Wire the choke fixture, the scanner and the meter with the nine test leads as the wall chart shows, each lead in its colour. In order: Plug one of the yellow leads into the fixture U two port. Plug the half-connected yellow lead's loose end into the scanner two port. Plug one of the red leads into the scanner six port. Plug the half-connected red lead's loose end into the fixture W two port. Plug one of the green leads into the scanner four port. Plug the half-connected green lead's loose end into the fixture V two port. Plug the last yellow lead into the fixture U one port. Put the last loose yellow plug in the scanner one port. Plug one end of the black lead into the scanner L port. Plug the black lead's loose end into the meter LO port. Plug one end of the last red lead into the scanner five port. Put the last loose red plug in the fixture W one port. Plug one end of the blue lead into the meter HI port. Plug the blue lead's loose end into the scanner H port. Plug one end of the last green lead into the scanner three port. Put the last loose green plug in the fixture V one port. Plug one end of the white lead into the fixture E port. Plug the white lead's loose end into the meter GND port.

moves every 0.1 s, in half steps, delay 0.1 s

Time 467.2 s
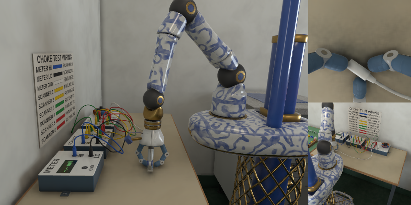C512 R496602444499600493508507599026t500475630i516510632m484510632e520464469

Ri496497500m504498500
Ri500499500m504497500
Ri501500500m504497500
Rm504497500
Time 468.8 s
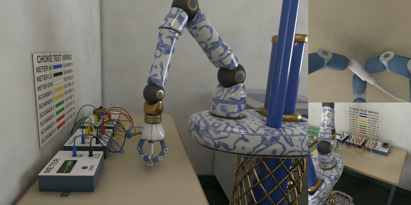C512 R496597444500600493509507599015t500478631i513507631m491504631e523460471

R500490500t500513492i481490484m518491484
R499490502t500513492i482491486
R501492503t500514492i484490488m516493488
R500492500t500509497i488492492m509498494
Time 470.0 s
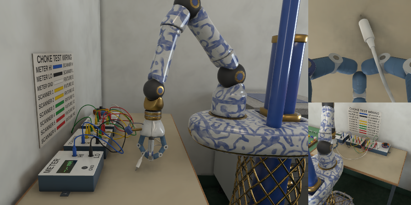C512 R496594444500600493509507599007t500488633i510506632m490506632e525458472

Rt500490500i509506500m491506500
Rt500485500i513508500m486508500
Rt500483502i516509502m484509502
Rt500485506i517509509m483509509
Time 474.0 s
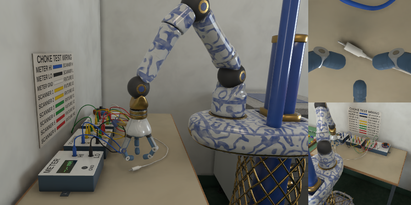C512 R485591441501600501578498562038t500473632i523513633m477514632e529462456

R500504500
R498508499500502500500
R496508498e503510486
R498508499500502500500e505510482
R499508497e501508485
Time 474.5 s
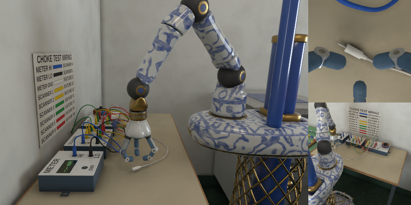C512 R485593440501600501579498562038t500473632i523513633m477514632e529464454

R499508497500502500500
R498510499
R496510498500502500500e499510488
R496508498
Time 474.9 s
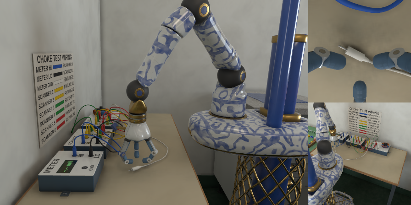C512 R484595440502600501580498561038t500473632i523513633m477514632e529466452

R499508497500502500500
R498508499500504500500
R498510499
R498510499
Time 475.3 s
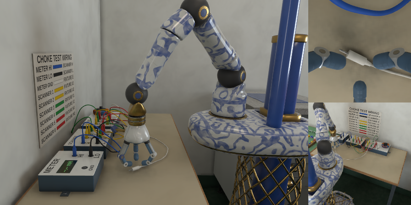C512 R484597439502600501581498559038t500473632i523513633m477514632e528467451

R498510499
R500510500
R500510500
R500510500
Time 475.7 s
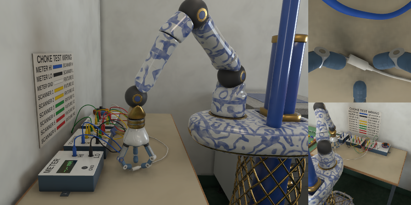C512 R483600439502600501581498559038t500473632i523513633m477514632e527469450

R500510500
R500510500
R500510500
R502512501t500500501
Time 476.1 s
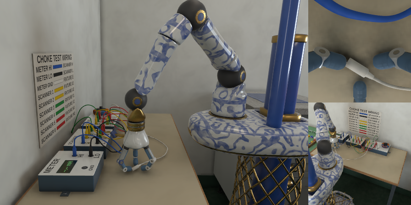C512 R483602439502600501581498559038t500473631i523513633m477514632e526470450

R502498501
Rt500499503
Rt500499502
hold
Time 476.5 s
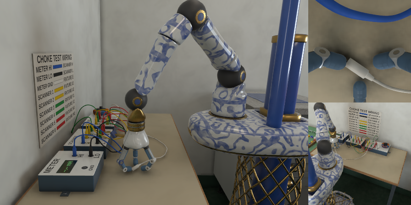C512 R483601439502600501581498559038t500473632i523513633m477514632e526470450

hold
Rt500500502
R501502503499500502500t500504501i495497500m504497501
R503506504497502505500
R504508502497504505500t500504500m504497500
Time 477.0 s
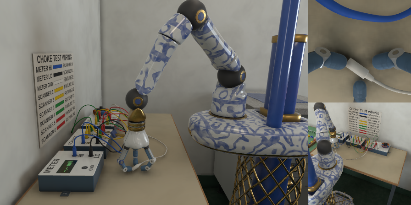C512 R483601439499600500581501558033t500475633i520512633m479512633e526469450

R505508503498504504500t500498500i495497499m505497499
R505510503498504504500i495497499m505497499
R505508503497504505500t500498501i495497500
R504508502496502504500i496498500m504498500
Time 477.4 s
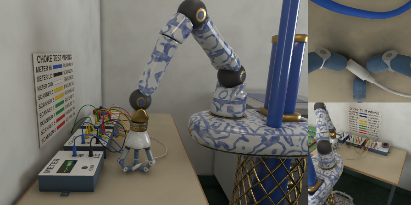C512 R484602439495600497583506556025t500474631i515508632m484509632e526468451

Ri496498501m504498501
Ri495497500
Ri500500499m504498500
Ri501501499m505497500
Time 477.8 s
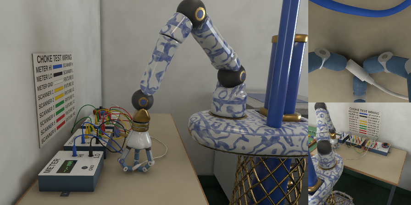C512 R483602439494600496583508555020t500474631i512507634m487507633e526468452

Rt500501502i499499499m501500499
R502502501i496498499m500500499
R502492501i496498499
R502482501
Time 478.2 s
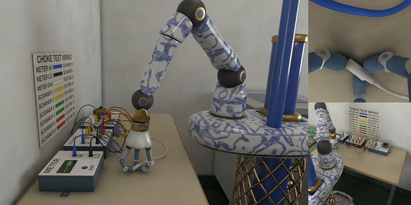C512 R484602439494600496583507555020t500474632i512507633m488507633e526467452

R502476501t500501500i498499499
R500480500
hold
R500498500m502500499
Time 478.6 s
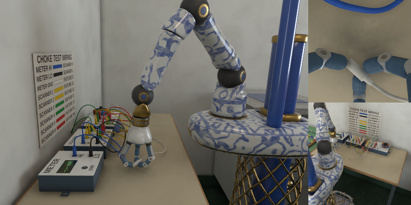C512 R484598439494600496583507555019t500474632i512507633m488507633e529465453

hold
hold
R500496500t500502499i497498499m503499499
R500492500t500507497i492495495m509496495
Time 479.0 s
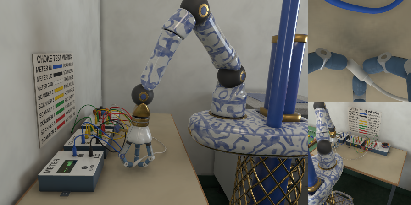C512 R484598439494600496583507555019t500475632i512507633m488507633e529465453

R500490500t500512494i486491489m514493490
R499490502t500513492i482490484m518491485
R499490502t500513492i482491485
R500490500t500513493i485493491m514492491
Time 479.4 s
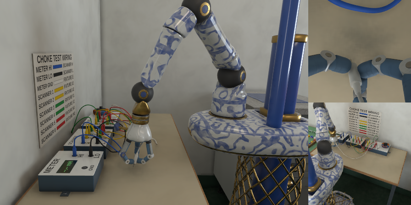C512 R484595439494600496583507556006t500480630i506502629m494504629e530464453

R500492500m515491489
R500492500m515491488
Rt500513491m515490486
hold
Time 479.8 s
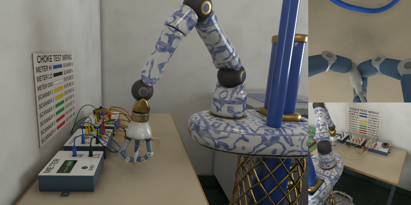C512 R484594439494600496583507555005t500481631i505502631m494504630e531463453

hold
hold
R502490501t500512492i487494491m515491486
R502476501t500510493i490495494m513492488
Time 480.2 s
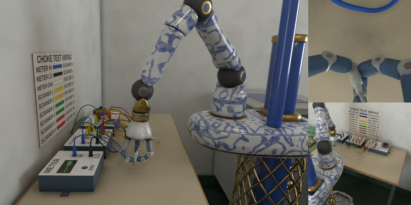C512 R484593439494600496583507555005t500481631i505502631m494504630e531462454

R500456500t500509494i492496496m511492490
R500436500t500508495i493497497m510493491
R500418500504492500500t500508494m510493490
R496408498507484499500m511492489
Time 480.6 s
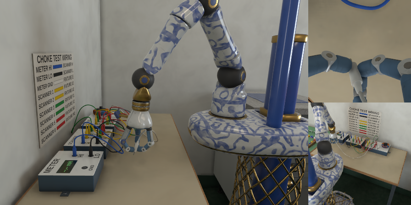C512 R484580439494600497581507558006t500481631i506502631m494504631e539455456

R488406492509478496500t500509493i492497496m512492488
R477410488512474495500
R459420479513472496500i493498497
R442434469513470496500t500509494
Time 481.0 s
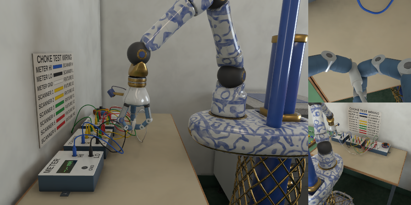C512 R479560437496600503569500572006t500481631i506502631m494504630e545451458

R428456461513468496500
R419476457513468493500
R415496455513468493500i494499498m511492488
R413512454512468495500
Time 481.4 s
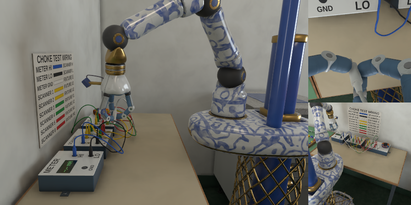C512 R462553428500599512549489586006t500481631i506503631m494504631e533463451

R419532457510470494500
R428552461508472493500
R447574471507476495500
R466588483506478496500
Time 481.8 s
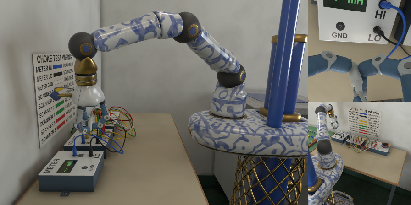C512 R448564420502598520530481593006t500481631i506503631m494504630e518486445

R482584491504484497500
R495572497m512492487
R500550500
R500530500
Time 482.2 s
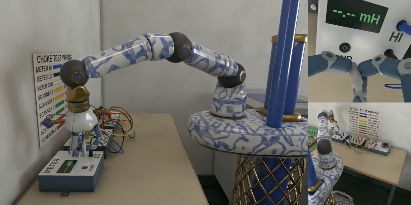C512 R446579419502598521523479595006t500481631i506503631m494504630e514496443

R497514501
R499504502
Rm512491486
hold
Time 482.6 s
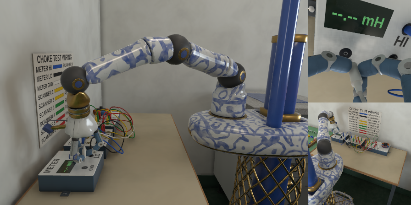C512 R446581419502598521523479595006t500481631i506503631m494504630e514497443

hold
R501502498
R502506496503498499500
R502508496
R501508498503500499500
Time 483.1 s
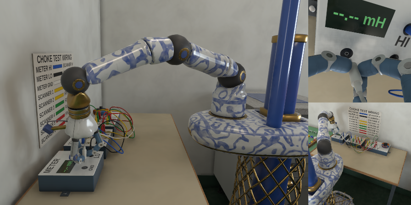C512 R446582419502597522522478595006t500481631i506503631m494504630e514499442

R501508498504500500500
R502508496
R502508496502500501500
R502508496504500502500
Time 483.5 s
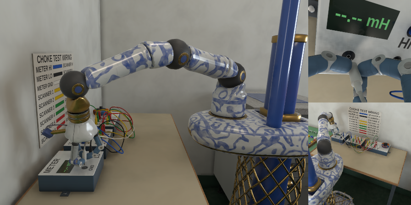C512 R446584418502597524522476594006t500481631i506503631m494504630e514501442

R502508496
R501508498
R500508500
R500508500
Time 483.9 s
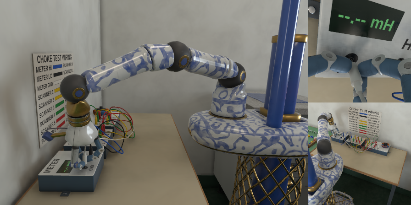C512 R446586418501597526522474594006t500481631i506503631m494504630e514503441

R501508498
R500510500
R500512500
R500512500
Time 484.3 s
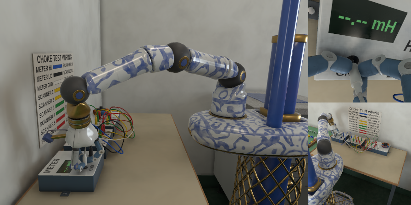C512 R446587418501597526522475594005t500482630i506503631m494504630e514504441

R500514500
R500514500t500506496i492496494m511491488
hold
R500498500
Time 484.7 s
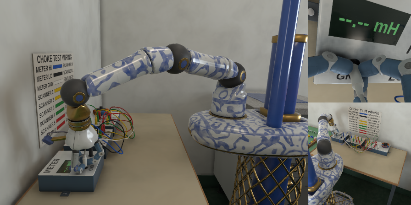C512 R446589418501597526522475594005t500483628i506503631m494505630e513505441

Rt500505499i491495495
R500500500t500507497i490495492m509493493
hold
hold
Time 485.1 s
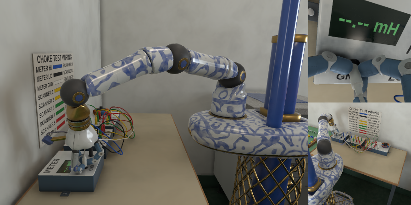C512 R446588418501597526522475594005t500482629i506503631m494505630e513505441

hold
Rt500505497i492496494m507495495
Rt500501500i498499499m502498499
Rt500499500i501500500m499500500
Rt500498500i501501500m499501500
Rt500498500i501501500m498501500
Rt500498500i502501499
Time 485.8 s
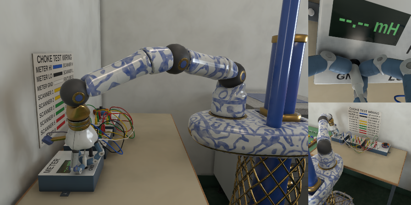C512 R446588418501597526522475594009t500481629i507504632m492506631e513505441

Rt500495502i506503500m494503500
Rt500493503i510505500m491504500
Rt500492504i509505501m492504501
Rt500493504
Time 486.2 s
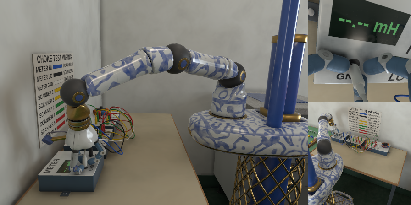C512 R446588418501597526522475594021t500477630i514508631m486509631e513504441

Rt500494504
Ri501501501
Rm499500501
hold
hold
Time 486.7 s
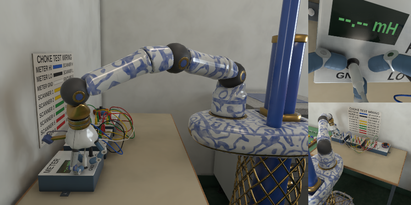C512 R446588418501597525522475594028t500474632i518510633m483510633e513504441

Rt500495503
R503504499501500498500
R503502495492500498500
R504498493484500501500
R502486496479500501500t500496503
R501476498476502499500
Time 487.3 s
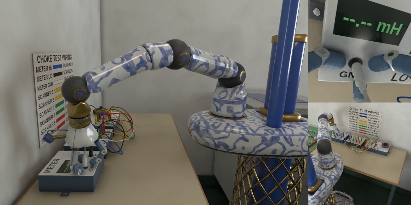C512 R446587417501599517522483596031t500471634i518511633m483510633e514497443

R499472502477502502500t500504499
R502476501479500501500t500500498i497498500m503498500
R502486501t500503498i496497500m504497500
R500494500496500500500t500507499i496497500m504497500
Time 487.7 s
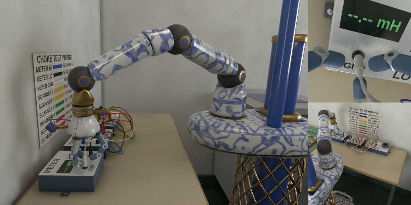C512 R446582416500600501523499597029t500471634i517510633m484510633e514488448

Rt500508499i495497500m505497500
R499500502t500507499i495497500m505497500
Rt500505500i495497500m505497500
Rt500505500i495497500m505497500
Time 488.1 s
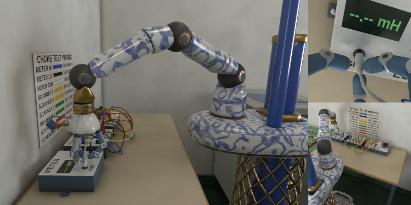C512 R446582416500600500523500597015t500479633i511506633m489506633e514487448

Rt500505500i500500499m505497500
Rt500505499i501501499m501500499
R500502500t500505500i501501499m500501499
R500504500t500503500
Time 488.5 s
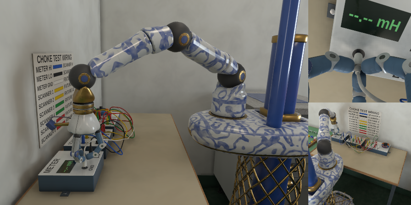C512 R446582416500600500523500597008t500485633i511506633m492504633e514487448

R500506500t500502498i494497497m507496496
R500510500
R502514501i494496497
R502516501t500502499m506497497
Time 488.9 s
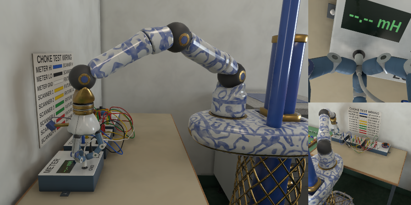C512 R446582416500600500523500597007t500486632i510506632m492504632e514488448

R500520500t500503499
R500522500t500504499i493497496m507497496
R500524500i492496495m508496496
R500520500
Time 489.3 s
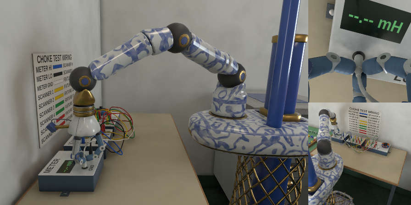C512 R446584416500600500523500597007t500486631i510506632m493504632e514489448

R500514500t500505498i491494494m509495495
hold
Rt500507497i489494493m510495494
hold
Rt500505498i492495495m508496496
R500510500t500501500i497498499m502499499
R500508500t500499500i501500500m499500500
R500506500t500498500m499501500
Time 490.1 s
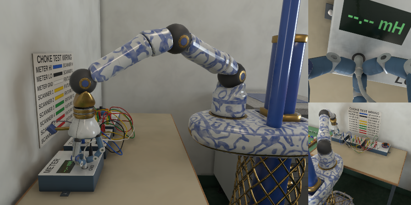C512 R446585416500600500523500597007t500486632i510506632m493504632e514489448

R500502500t500497500i502501500m498501500
Rt500497500i502501500m498501500
R500494500i503501500m498501500
R500486500t500493500i508504500m489506500
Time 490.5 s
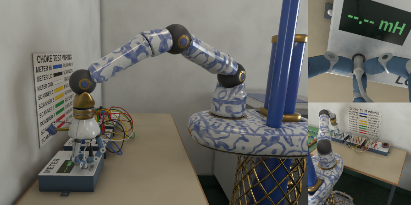C512 R446585416500600500523500597013t500482632i512508632m491506632e514489448

R500474500t500487502i512507501m485509501
R501454498t500485505i515509504m482510504
R502434496t500484510i516509510m482510510
R508416493t500483512i514508512m486508512
